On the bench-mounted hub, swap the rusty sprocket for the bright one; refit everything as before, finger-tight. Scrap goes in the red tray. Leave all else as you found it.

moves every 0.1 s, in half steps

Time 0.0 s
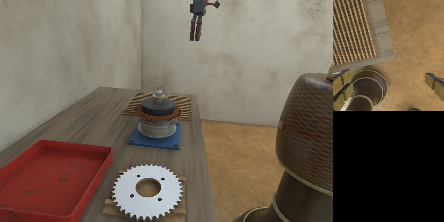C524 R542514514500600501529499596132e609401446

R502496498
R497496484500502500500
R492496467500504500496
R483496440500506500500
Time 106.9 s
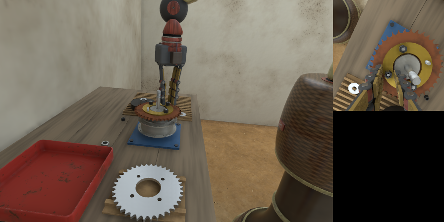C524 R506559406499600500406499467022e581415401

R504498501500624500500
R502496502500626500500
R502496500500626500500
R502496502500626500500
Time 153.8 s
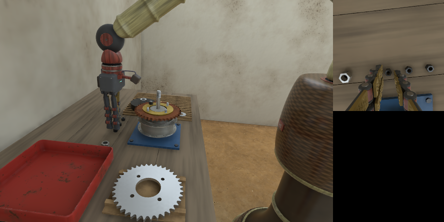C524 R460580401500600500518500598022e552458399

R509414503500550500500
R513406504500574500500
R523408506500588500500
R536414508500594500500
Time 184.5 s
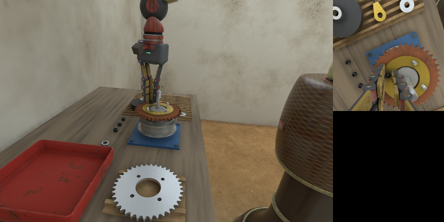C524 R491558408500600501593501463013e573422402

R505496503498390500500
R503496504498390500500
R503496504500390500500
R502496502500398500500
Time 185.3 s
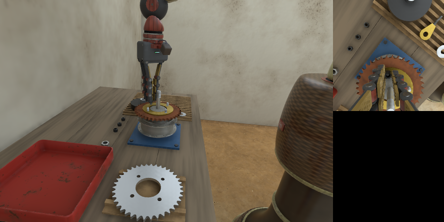C524 R491557408500600500583500556013e573422402

Re488502502
hold
hold
hold
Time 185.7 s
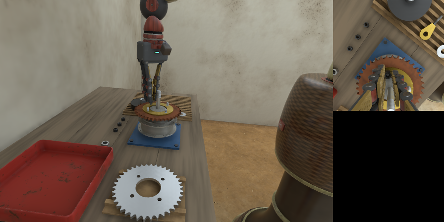C524 R491557408500600500583500556013e573421402

R504482501
R504468501
R502444502
R500430500
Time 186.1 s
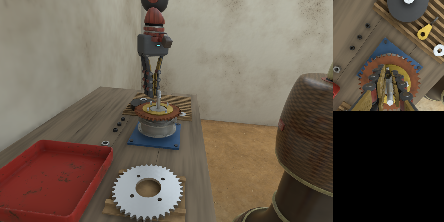C524 R491550408499600500583500556013e575418402

R486420492500506500500
R473432483500512500500
R445476467500516500500
R423524457500516498500
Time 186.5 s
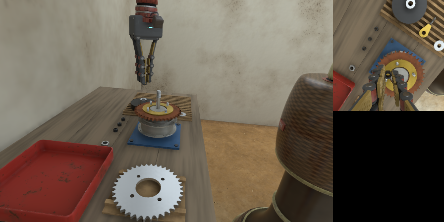C524 R484541403500600500587500549013e576416400

R414558450500516498500
R414562452500518502500
R425568456499518504500
R437574462499520504500
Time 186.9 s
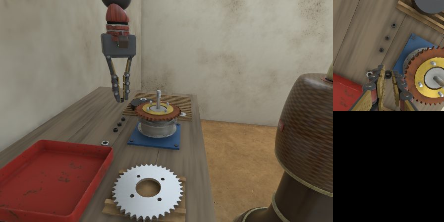C524 R466555394501600501592499538013e562434395

R452590470499520504500
R464600478499518504500
R480604489499516504500
R493594497500512502500
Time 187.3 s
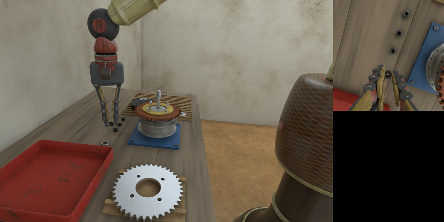C524 R459575390501600500597499526013e553453393

R502572500
R504548501
R504524501
R502510502
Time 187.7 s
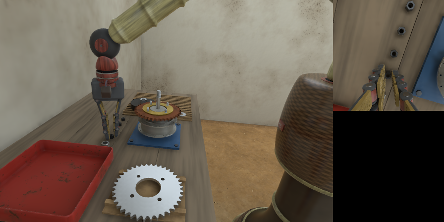C524 R459584390500600500597500525013e551461393

hold
hold
R502498502500500500510
R502498502500500500509
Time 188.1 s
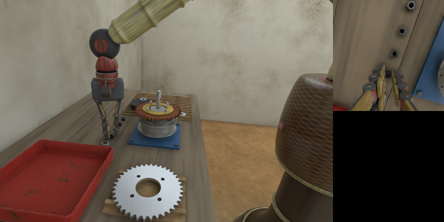C524 R459585390500600501597500525013e551462393

hold
hold
hold
hold
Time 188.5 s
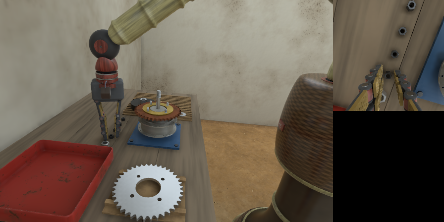C524 R459585390500600501597500525023e551462393

hold
hold
R504496501
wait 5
R504476501
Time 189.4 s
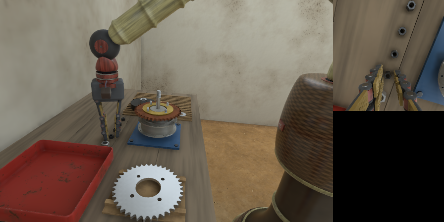C524 R459585390500600501597500525022e551462393

R504452501
R502420502
R504400501
R502384500
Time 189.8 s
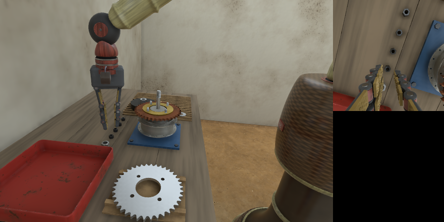C524 R459572390499600501597500525022e553453393

R504382501498496500511
R504398501500470500500
R509416505500440500524
R519438505500418498500
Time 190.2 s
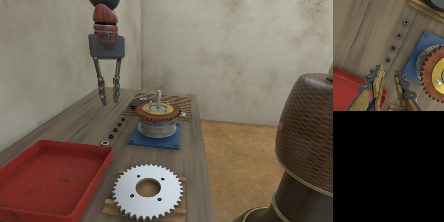C524 R460552390499600500590501544022e558440393

R530450509500408498538
R543464511500404498500
R551470513500402500540
R560478516500402500536
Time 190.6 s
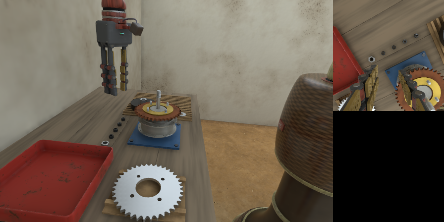C524 R467544392499600500545500590046e564430394

R564482517500402500540
R564482517500404500532
R564482517500404500536
R564482517502402500500
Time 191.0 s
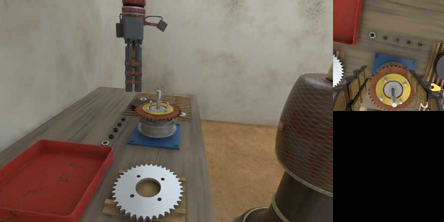C524 R479542395499600500478500598081e572420396

R564482517502402498532
R564482517500404498500
R562484518500404498523
R556494517500404500500
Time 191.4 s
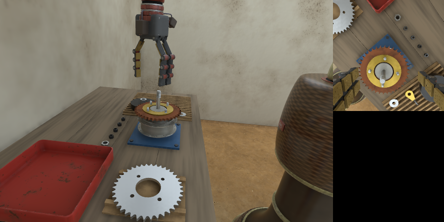C524 R492539398499600500422499562116e581411397

R545512512500406500500
R526544508500426500500
R513574504500450498500
R504584501500476498500
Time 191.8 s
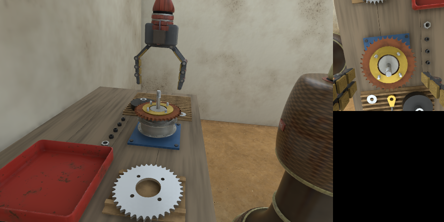C524 R498547400499600500401499513122e580413398

R502576502500492500500
R504556501
R504538501
R502516502
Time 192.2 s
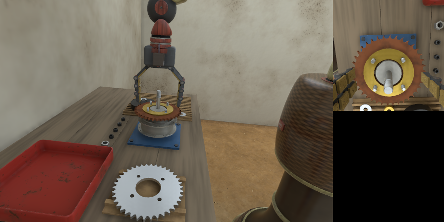C524 R498560400500600500400500510122e575419398

R502504502
hold
hold
R502504500
R502512500
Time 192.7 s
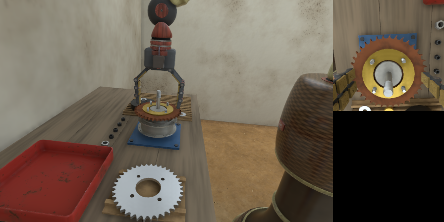C524 R497561400500600500400500510122e575420398

R504514499
R502508502
hold
hold
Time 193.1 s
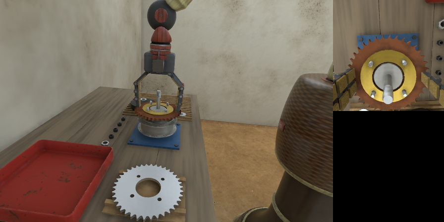C524 R497564400500600500400500510122e574422398

R502494502500500500475
hold
R502496500
hold
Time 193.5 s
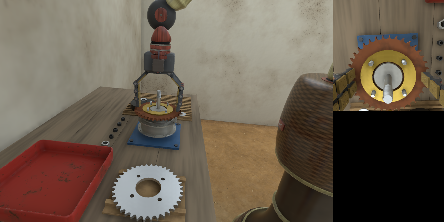C524 R497564399500600500400500510122e574422398

hold
hold
hold
hold
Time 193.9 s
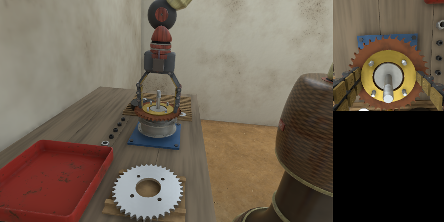C524 R497564399500600500400500510105e574421398

hold
hold
hold
hold
R504488501
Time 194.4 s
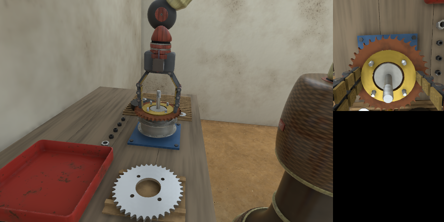C524 R497564399500600500400500510105e574422398

R504476501
R502462502
R502452502
R502434502
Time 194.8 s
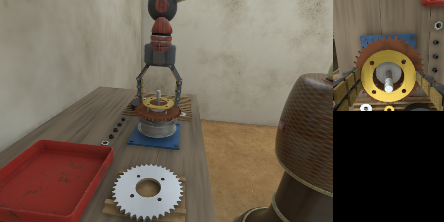C524 R498557399500600500400500510105e576418398

R503416504
R507406515
R510414535
R517456564
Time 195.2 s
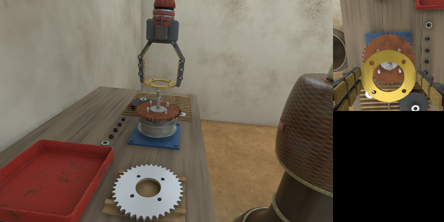C524 R499540404499600500400499510105e584409399

R524504589
R528538601
R528544603
R530542600
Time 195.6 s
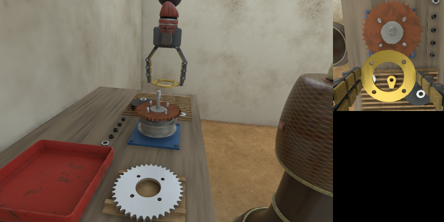C524 R504548424500600499400500510105e584411409

R530540598
R530540598
R530542600
R528542601
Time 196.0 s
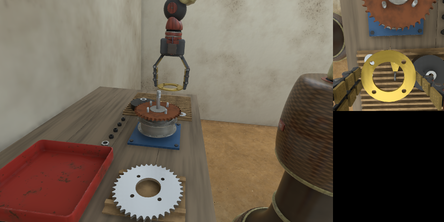C524 R509557443500600499400500510105e583415419

R526540601
R530542598
R528542599
R527546597
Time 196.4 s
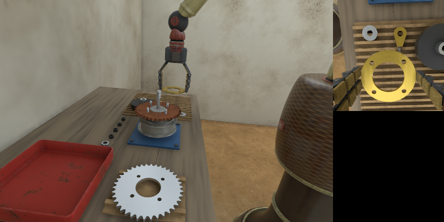C524 R514566463500600499400500510105e582421431

R526552591
R520564568
R513570540
R507562515
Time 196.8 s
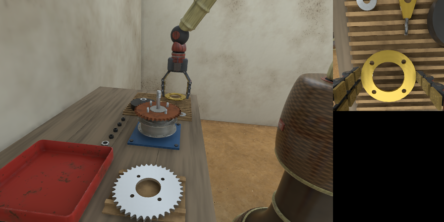C524 R518580476500600499400501510105e579431441

R502542502
R499520496
R501508496
hold
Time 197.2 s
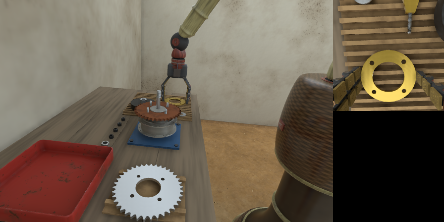C524 R518585476500600500400500510105e577436442

R502498498
hold
hold
R502498498500500500515
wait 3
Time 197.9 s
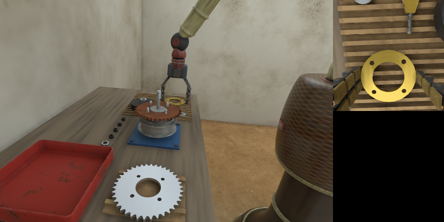C524 R518585476500600500400500510106e577436442

hold
hold
hold
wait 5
R500496498
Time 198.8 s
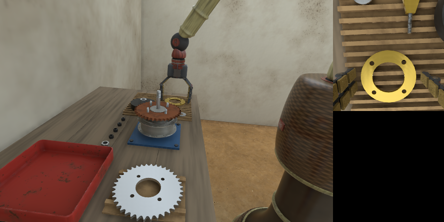C524 R518585476500600500400500510120e577436442

hold
hold
R502498498
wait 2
R502476500500500500497
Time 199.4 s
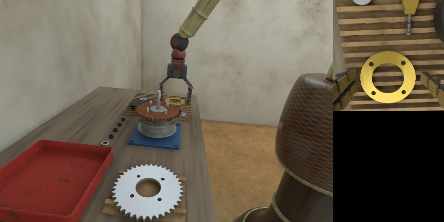C524 R517585475500600500400500510120e577436442

R504454497500500500483
R506426487502502502500
R513418467504506501467
R519424438511514502500
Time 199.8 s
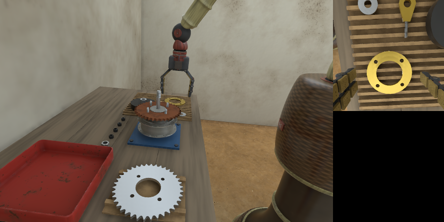C524 R518573473499600502401499512117e582426438

R529444410516520501460
R534462392518524501461
R533468391520524500460
R534472392518524501464
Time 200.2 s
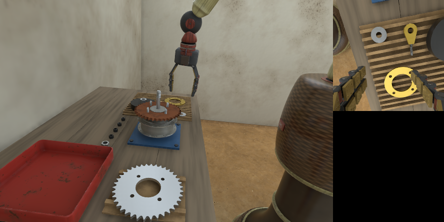C524 R524564453498599514404494526084e588414421

R534472392518524501460
R536472394519524503467
R534472392519524503463
R527478390519524505500e506492422
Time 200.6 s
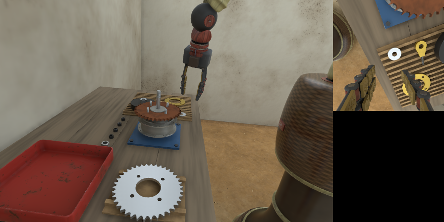C524 R531559431499596528409488540048e594409404

R517484389520522509478e500500421
R505494389522516519500
R497502389525510526492
R490506388526506532500
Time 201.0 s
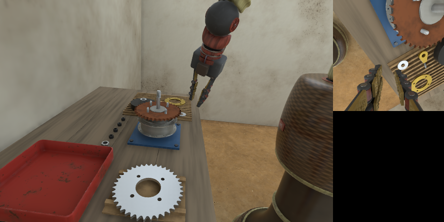C524 R532558408493590543417470547023e596410387

R482508387526504534496
R479512390526504534500
R479514390526504534496
R479514390526504534500
